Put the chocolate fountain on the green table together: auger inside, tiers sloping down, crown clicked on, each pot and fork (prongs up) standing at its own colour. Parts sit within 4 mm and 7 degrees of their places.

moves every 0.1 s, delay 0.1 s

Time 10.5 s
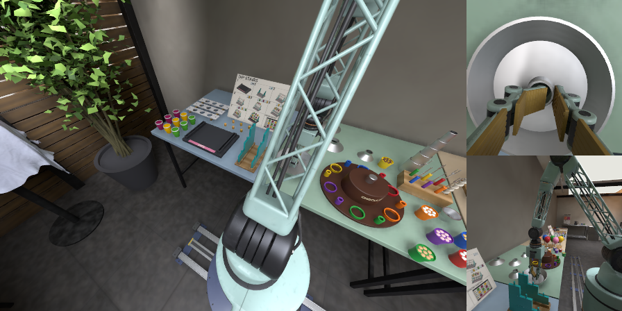C546 R581661391500600500445500417027e562465359

R500503500500500500495
hold
hold
hold
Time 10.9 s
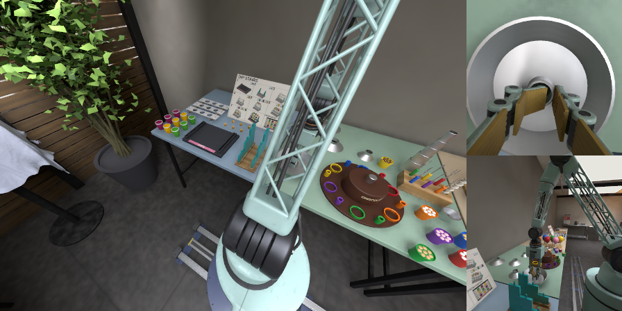C546 R581661391500600500444500417026e562465359

hold
hold
hold
hold
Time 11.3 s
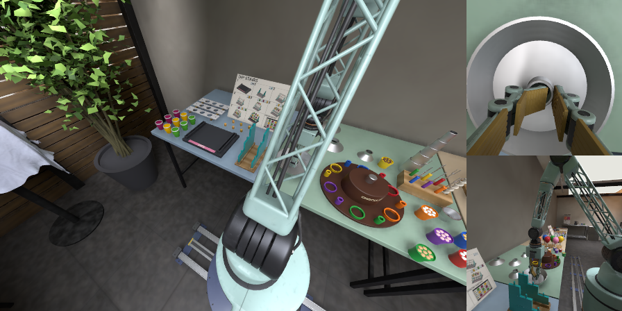C546 R581661391500600500444500417026e562465359

hold
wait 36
R500498500500499499532
R500492500
R500485500
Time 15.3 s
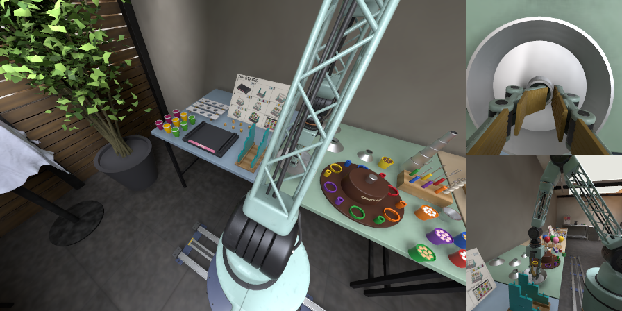C546 R581661391500600500445500417025e562465359

R500481501500500500500
R500484500
R500490500
R500496500
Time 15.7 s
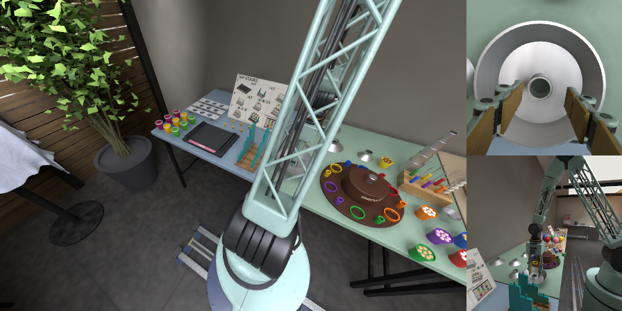C546 R581654391500600500445500417066e558460353

hold
hold
R504503502
R507506504
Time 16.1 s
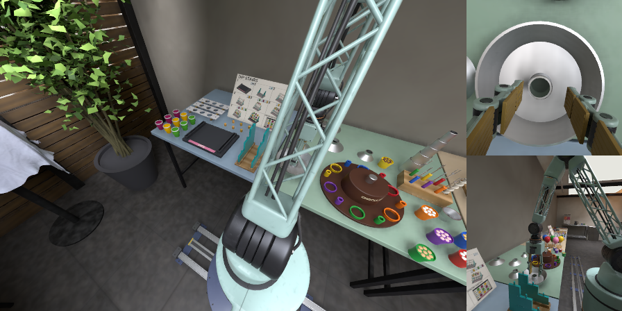C546 R581653392500600500445500417066e558460352

R506515504
R502521501
R500520500
R500512500
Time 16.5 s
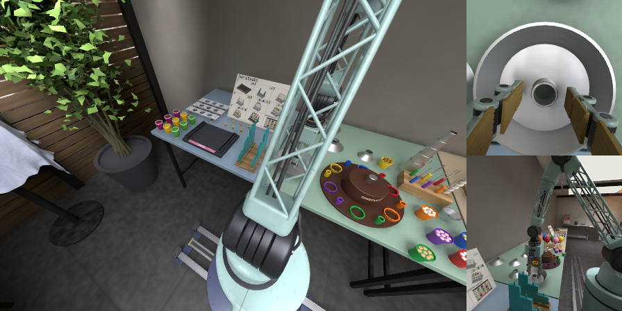C546 R583660392500600500445500417066e561464357

R500505500
hold
hold
R500500500500500500466
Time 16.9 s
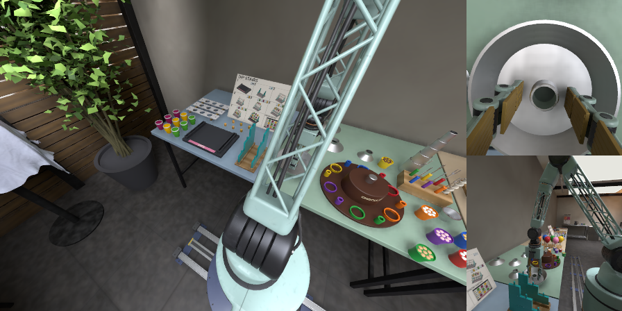C546 R583662393500600500445500417066e563466360

hold
hold
hold
hold
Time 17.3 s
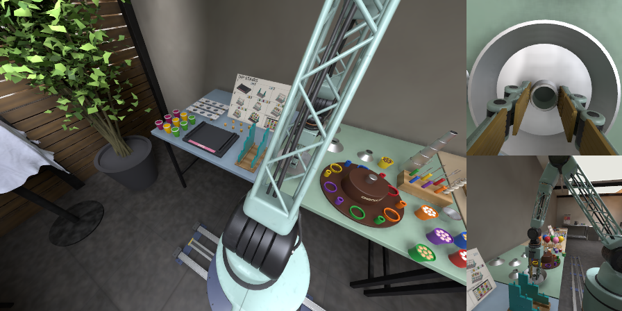C546 R583662393500600500445500417040e563466360

hold
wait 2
R500493500
R502483499
R506469496
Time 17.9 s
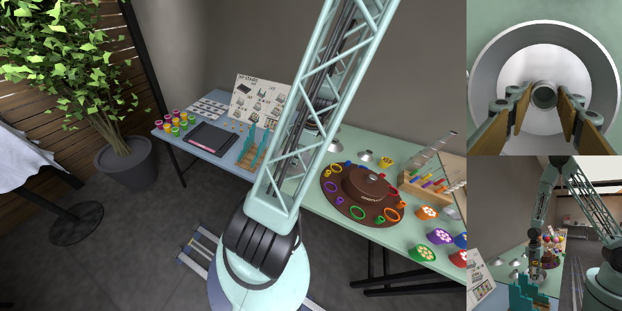C546 R583662392500600500445500417040e563466359

R513459492500501500500
R521456486
R528459482
R534464479
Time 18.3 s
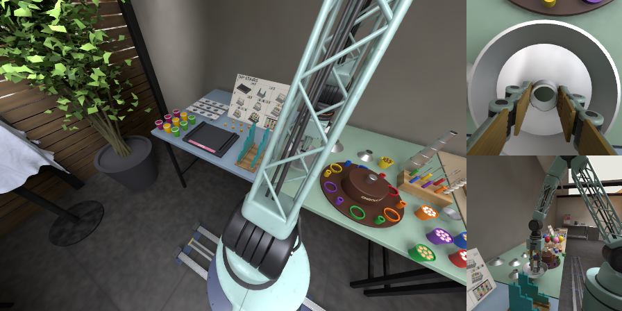C546 R590645388500600501444500417040e558455341

R538467477499501499500
R540472476
R541475475
R542478474499501498500
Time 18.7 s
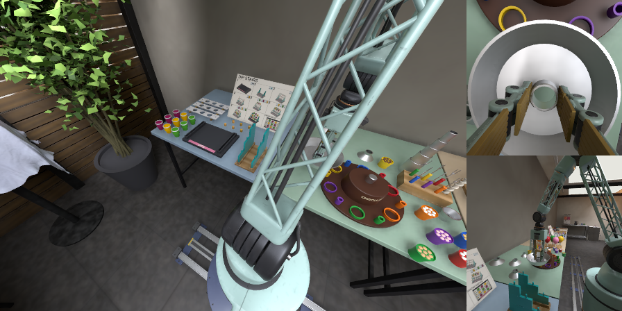C546 R603633380499600501444500417040e559451330

R544480473499502498500
R545485473
R546488473
R546494472498501499500
